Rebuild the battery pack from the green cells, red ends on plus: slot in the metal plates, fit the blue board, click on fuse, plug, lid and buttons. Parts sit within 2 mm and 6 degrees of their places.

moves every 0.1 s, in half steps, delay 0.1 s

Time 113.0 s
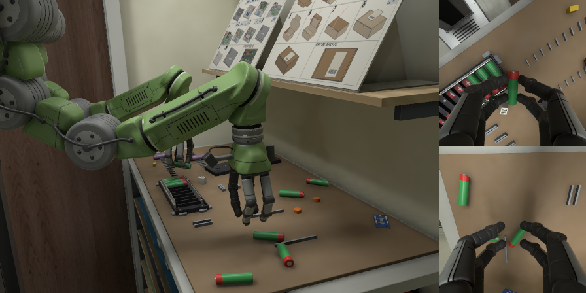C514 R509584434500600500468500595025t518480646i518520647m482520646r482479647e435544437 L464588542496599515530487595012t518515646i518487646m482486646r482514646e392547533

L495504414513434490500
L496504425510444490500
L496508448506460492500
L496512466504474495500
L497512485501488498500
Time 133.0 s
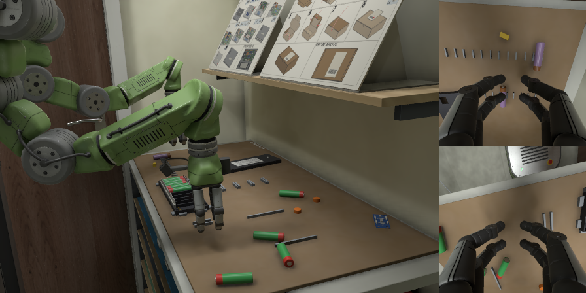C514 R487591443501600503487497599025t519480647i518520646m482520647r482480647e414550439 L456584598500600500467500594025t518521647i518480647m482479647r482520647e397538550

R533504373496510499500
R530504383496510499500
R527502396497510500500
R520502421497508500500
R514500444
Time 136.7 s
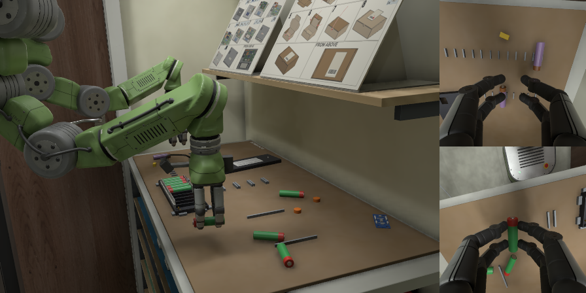C514 R487588441498600508488492599013t519486646i518515646m482514646r482486647e415547438 L456584598500600500467500594025t518521647i518480647m482479647r482520647e398539550

R461498622512490502500
R462500621512490502500
R461500622510490500500
R461502622510490500500
R462504621512490502500
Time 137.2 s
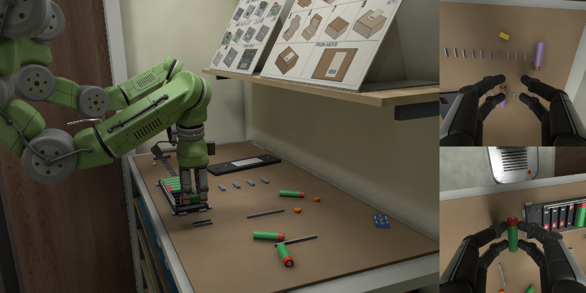C514 R477588473496599514479485597012t519486646i518515646m482514646r482486647e411551440 L456584598500600500467500594025t518521647i518480647m482479647r482520647e398539550

R462506618512490502500
R465506613510492503500
R467504602509492502500
R472504585509494502500
R479508561507496501500
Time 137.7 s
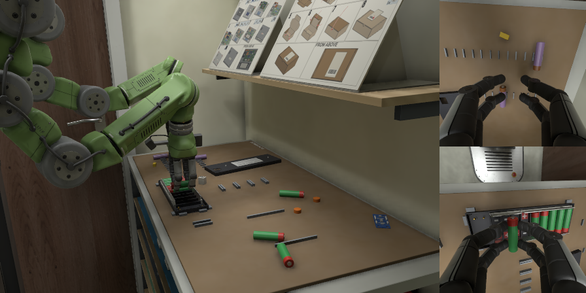C514 R468589501493598520472478593012t519486646i518515646m482514646r482486647e415555445 L456584598500600500467500594025t518521647i518480647m482479647r482520647e398539550

R487512538506496499500
R493512518
R498508506503500500500
R498504499
R500502497
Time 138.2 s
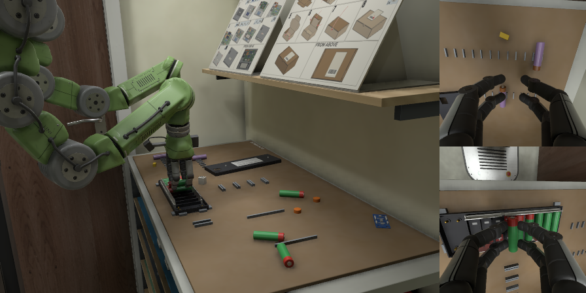C514 R466592509493597523470476592012t519486646i518515646m482514646r482486647e416557447 L456584598500600500467500594025t518521647i518480647m482479647r482520647e398539550

R500500497
hold
hold
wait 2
R501502498498498506500
R503504500497498513500
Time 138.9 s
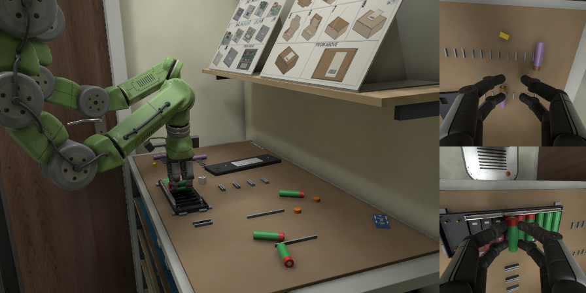C514 R466592509492597523470475592012t519486646i518515646m482514646r482486647e416557447 L456584598500600500467500594025t518521647i518480647m482479647r482520647e398539550

R504506498497498513500
R503506500498498509500
R501506498
R500504500500500497500
R498506499502500491500
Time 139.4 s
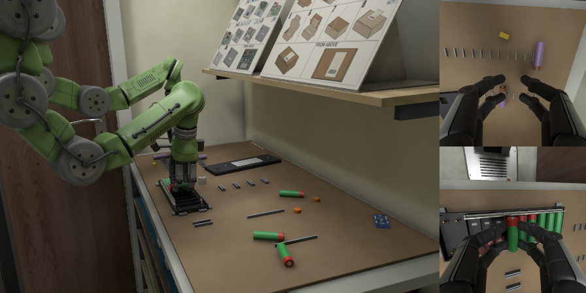C514 R467594509484596521471475592012t519486646i518515646m482514646r482486647e419556449 L456584598500600500467500594025t518521647i518480647m482479647r482520647e398539550

R497506497504500488500
R497506497504500488500
R498506499505500491500
R497506497
R497506497t500510496i500485494m500485494r500515494
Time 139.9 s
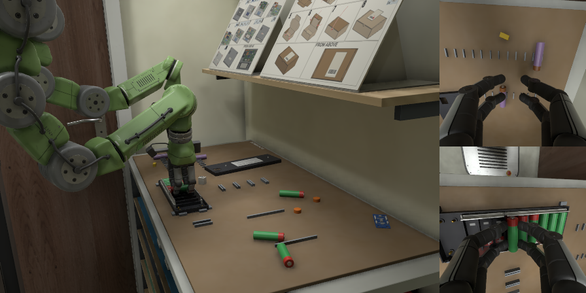C514 R467596509492597524468475591012t519486646i518515646m482514646r482486647e416558447 L456584598500600500467500594025t518521647i518480647m482479647r482520647e398539550

Rt500503499i500495498m500495498r500505498
R498502496t500499500i500501500m500501500r500499500
Rt500499500i500501500r500498500
Rt500498500i500501500m500501500r500497501
R498500499t500498500i500502500m500501500r500496501
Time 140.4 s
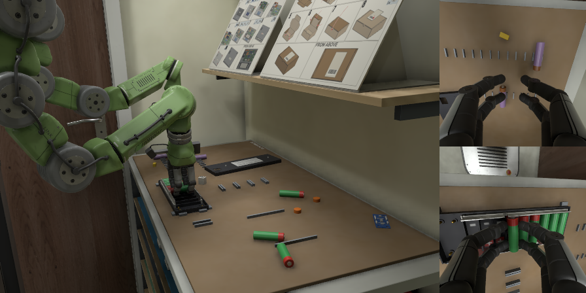C514 R467596509493597524468475591016t519484647i518517647m482517647r482486646e415558446 L456584598500600500467500594025t518521647i518480647m482479647r482520647e398539550

Rt500496500i500503500m500503500r500494501
Rr500493501
Rm500503500r500493501
Ri500502500m500503500
Ri500502500m500503500r500499500
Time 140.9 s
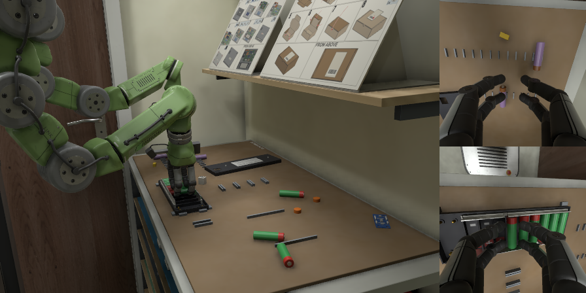C514 R467596509493597524469475592022t519480647i518519646m482518646r482480646e415558446 L456584598500600500467500594025t518521647i518480647m482479647r482520647e398539550

Ri500502500m500503500r500501500
R498498499i500502500
Rm500503501
hold
hold
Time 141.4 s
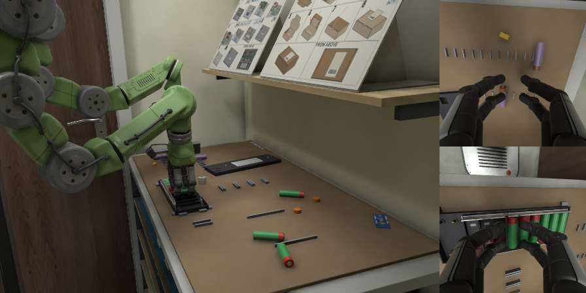C514 R467596509493597524469475592024t519480647i518520646m482520646r482480647e415558446 L456584598500600500467500594025t518521647i518480647m482479647r482520647e398539550

Ri500500501
Ri500499500
R498498499m500501501
R498494499
R500484497498502499500
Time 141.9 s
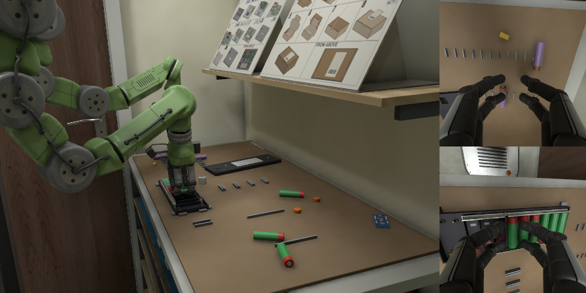C514 R467596509492597524469475592024t519480647i518520646m482521647r482480647e415558446 L456584598500600500467500594025t518521647i518480647m482479647r482520647e398539550

R505472491497502497500m500499500
R517466475495506493500i500501500
R533470452492512488500
R548478431488520483500
R562484416485524480500
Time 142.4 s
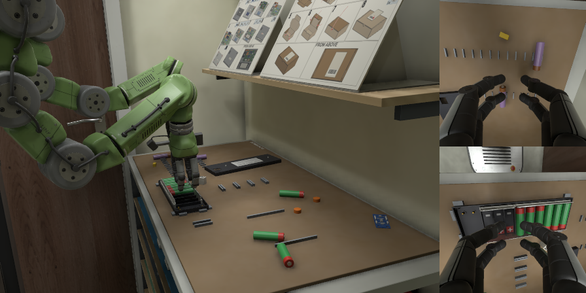C514 R472589502500598520473481594024t519480647i518520646m482521647r482480647e416557446 L456584598500600500467500594025t518521647i518480647m482479647r482520647e398539550

R570488407485526477500
R575490401486528473500
R574492398485528470500
R574494398485528470500
R576498397488528470500
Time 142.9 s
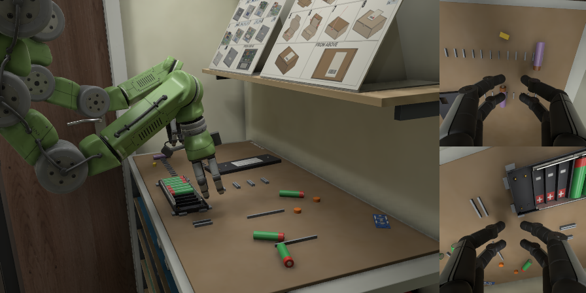C514 R491587478524597506494496600024t519480647i518521646m482521647r482480647e413557442 L456584598500600500467500594025t518521647i518480647m482479647r482520647e398539550

R578502396489528468500
R576504399491528467500
R573506402492526468500
R568506409494524469500
R560508420495520471500
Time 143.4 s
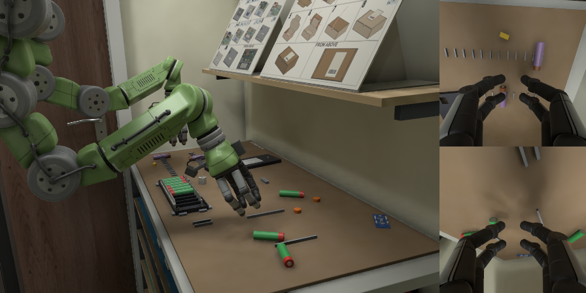C514 R511587452548587490517502598024t519480647i518521646m482521647r482480647e412560440 L456584598500600500467500594025t518521647i518480647m482479647r482520647e398539550

R547508435497516475500
R531514455498512483500
R517514475498506490500
R508512491499502494500
R503506497
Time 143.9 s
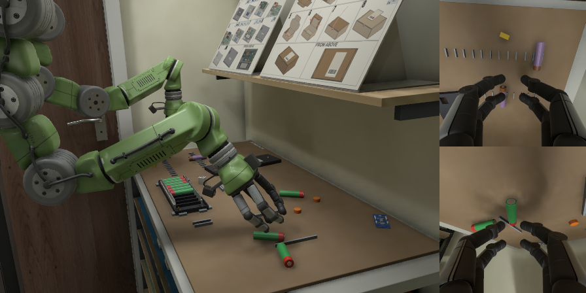C514 R521590439559579483528500596024t519480647i518521646m482521647r482480647e411561439 L456584598500600500467500594025t518521647i518480647m482479647r482520647e398539550

hold
hold
hold
hold
hold
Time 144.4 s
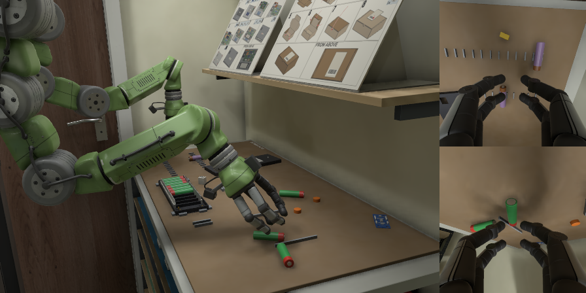C514 R521591439559579483528500596024t519480647i518521646m482521647r482480647e410561439 L456584598500600500467500594025t518521647i518480647m482479647r482520647e398539550

hold
R498510499500498500500e503516500 Le503506503
R498522499t500503500i500498501m500496500r500503500
R498526499500498500500t500505500i500496501m500494500r500505500
R500520500t500505500i500495500m500494500r500505500
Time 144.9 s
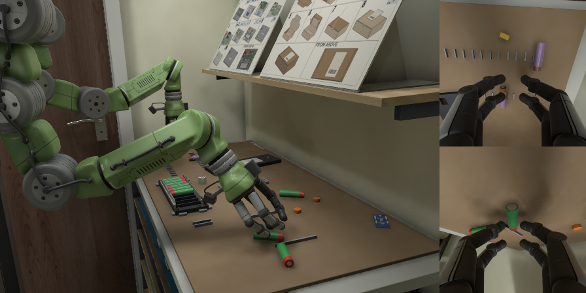C514 R521594439559579483527500596022t519482647i518520647m482519647r482481647e410564439 L456584598500600500467500594025t518521647i518480647m482479647r482520647e398540550

R497516500t500505500i500494500m500494500r500505500
Rt500503500i500494500m500494500r500505500
Rt499500500i500499500m500494500r500505500
Rm500494499r500505500
Rm500494500r500505500
